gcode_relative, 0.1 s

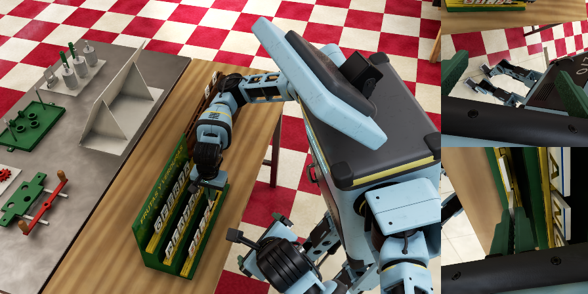R 396 -167 88, 1 1 -100, 89 -46 0, 4. L 320 211 414, 3 -70 -71, -74 -49 46, 110. Base. Camera 448 701 1253, -7 -68 -73, -99 16 -4

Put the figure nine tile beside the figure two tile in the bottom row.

T1 G91 G1 X-0.1 Y0.1 Z-2.8 A0.0 B0.0 C0.0 S0.0
